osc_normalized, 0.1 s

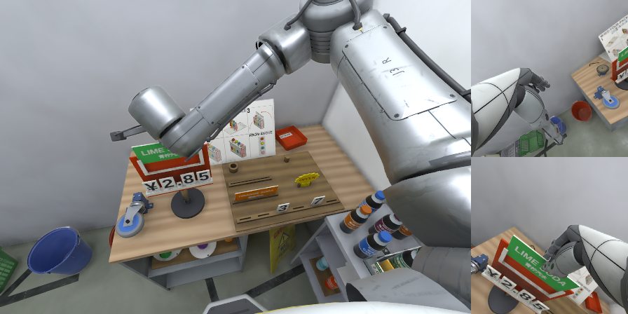R 586 105 1207, 12 3 -99, 98 15 13, 0, tips 17 41 134, 25 57 135, 6 56 136, -11 54 131. L 418 530 1414, 0 0 -100, -100 0 0, 104, tips 9 10 133, 25 -112 135, 7 -113 135, -11 -113 131. Base. Head -12 48. Camera 132 -13 1608, 65 -14 -75, -21 -98 0

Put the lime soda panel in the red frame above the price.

[0.006, -0.003, -0.039, 0.000, 0.000, 0.000, 1.00, 0.000, 0.000, 0.000, 0.000, 0.000, 0.000, 0.000, 0.000, 0.000, 0.000, 0.000, 0.000, 0.000, 0.000, 0.000, 0.000, 0.000, 0.000, -1.00, 0.000, 0.000, 0.000, 0.000, 0.000, 0.000, 0.000, 0.000, 0.000, 0.000, 0.000, 0.000, 0.000, 0.000, 0.000, 0.000, 0.000]
